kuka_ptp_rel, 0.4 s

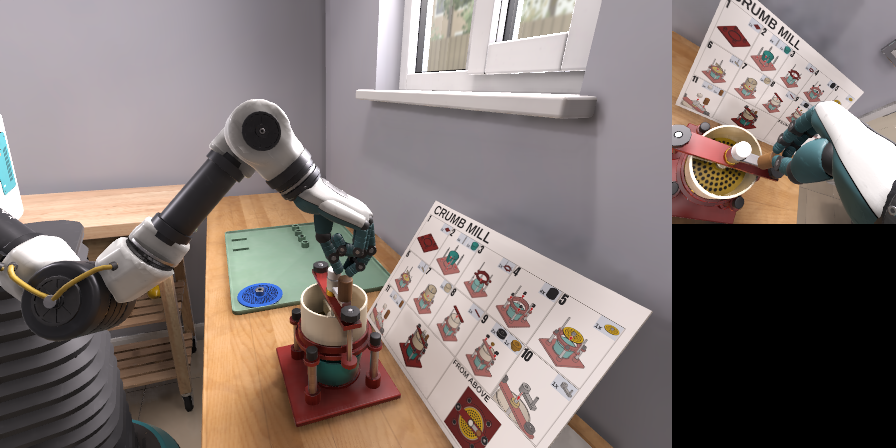R joints 47 40 92 27 -98 15, 554 -500 245, 2 -3 -100, 94 -34 3, 1, tips 15 39 125, 21 55 125, 4 55 125, -9 33 67, -20 35 60. Torso joints 308. Base. Camera 318 -907 490, 45 82 -36, 88 -48 1

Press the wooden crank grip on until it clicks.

PTP_REL {A1 2.52, A2 -0.22, A3 -0.30, A4 -0.29, A5 -2.18, A6 -0.73}
GRIP(23.9)
SET_thumb({thumb_x -0.1, thumb_y -6.1, thumb_z 0.0})
SET_index({index_x 1.3, index_y 5.7, index_z 0.3})
SET_middle({middle_x 1.0, middle_y 6.0, middle_z 0.0})
SET_ring({ring_x 0.1, ring_y 2.6, ring_z -0.4})
SET_little({little_x -0.7, little_y 1.5, little_z -0.1})
